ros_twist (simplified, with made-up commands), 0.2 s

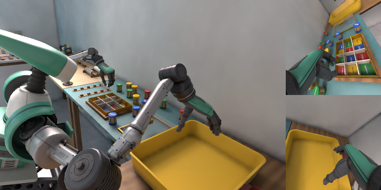R 550 -471 189, 0 0 -100, 87 -50 0, 96, tips 15 -12 123, 21 106 124, 4 106 125, -13 107 122, -28 104 102. L 555 251 112, 3 -5 -100, -47 88 -6, 18, tips 15 -30 124, 24 -63 125, 7 -63 125, -10 -40 66, -21 -39 59. Base. Camera 81 -819 541, 53 75 -39, 83 -56 4

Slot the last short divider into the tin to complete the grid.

right_twist: {linear: {x: 0.000, y: 0.000, z: 0.000}, angular: {x: 0.00, y: 0.00, z: 0.00}}
right_gripper: {position: 0.096}
right_thumb: {thumb_x: 0.000, thumb_y: 0.000, thumb_z: 0.000}
right_index: {index_x: 0.000, index_y: 0.000, index_z: 0.000}
right_middle: {middle_x: 0.000, middle_y: 0.000, middle_z: 0.000}
right_ring: {ring_x: 0.000, ring_y: 0.000, ring_z: 0.000}
right_little: {little_x: 0.000, little_y: 0.000, little_z: 0.000}
left_twist: {linear: {x: 0.035, y: 0.117, z: -0.002}, angular: {x: 0.02, y: 0.06, z: 0.70}}
left_gripper: {position: 0.018}
left_thumb: {thumb_x: 0.000, thumb_y: 0.000, thumb_z: 0.000}
left_index: {index_x: 0.000, index_y: 0.000, index_z: 0.000}
left_middle: {middle_x: 0.000, middle_y: 0.000, middle_z: 0.000}
left_ring: {ring_x: 0.000, ring_y: 0.000, ring_z: 0.000}
left_little: {little_x: 0.000, little_y: 0.000, little_z: 0.000}
cmd_vel: {linear: {x: 0.000, y: 0.000}, angular: {z: 0.00}}
